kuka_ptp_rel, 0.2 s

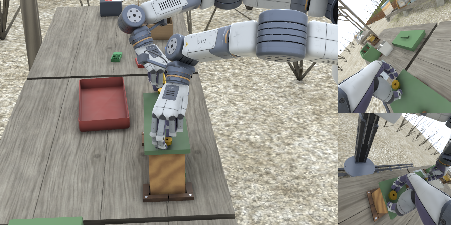R joints 95 21 -109 48 140 -91 -106, 608 -145 165, -1 -2 -100, -63 78 0, 38, tips 15 20 124, 24 73 125, 7 73 125, -10 41 63, -21 39 58. L joints 108 16 -121 83 82 -91 130, 618 148 167, 0 1 -100, -41 -91 -1, 38, tips 15 -20 124, 24 -73 125, 6 -73 125, -10 -40 63, -22 -40 57. Torso joints 725. Base. Camera 679 1350 850, -5 -89 -45, -100 7 -1

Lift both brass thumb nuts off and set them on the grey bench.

R: PTP_REL {A1 1.75, A2 9.29, A3 0.22, A4 15.22, A5 -3.52, A6 18.98, A7 23.78}
R: GRIP(37.5)
R: SET_ring({ring_x 0.0, ring_y -1.1, ring_z 1.0})
R: SET_little({little_x -0.4, little_y 0.0, little_z 1.3})
L: PTP_REL {A1 1.95, A2 6.74, A3 -1.05, A4 9.05, A5 -8.99, A6 11.92, A7 -15.96}
L: GRIP(37.7)
SET_torso({t1 1.0})
